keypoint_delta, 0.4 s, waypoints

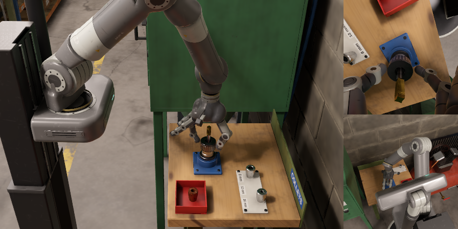R 123 920 1184, 0 100 0, -88 0 48, 61, tips 0 -43 176, 30 122 159, 0 42 178, -30 125 157. Camera 1028, 0 56 83, 100 0 0

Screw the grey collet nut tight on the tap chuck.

R500501499497499547503499453t500505500i500502498m500494500r500500500
